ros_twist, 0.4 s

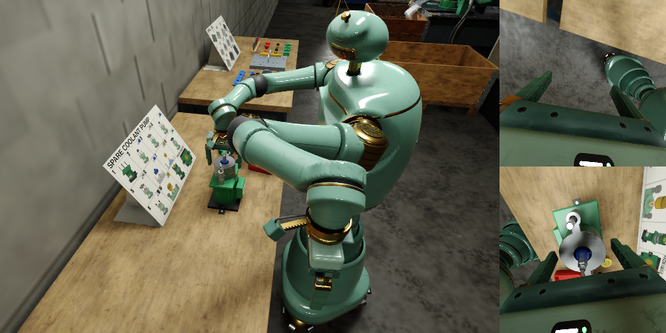R 467 53 181, 0 0 -100, 100 -5 0, 100. L 205 580 360, 0 0 -100, 0 -100 0, 110. Base. Camera 299 899 853, 7 -78 -63, -99 -10 2

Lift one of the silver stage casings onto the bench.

right_twist: {linear: {x: 0.000, y: 0.004, z: -0.002}, angular: {x: 0.00, y: 0.00, z: 0.00}}
right_gripper: {position: 0.060}
left_twist: {linear: {x: 0.000, y: 0.000, z: 0.000}, angular: {x: 0.00, y: 0.00, z: 0.00}}
left_gripper: {position: 0.110}
cmd_vel: {linear: {x: 0.000, y: 0.000}, angular: {z: 0.000}}
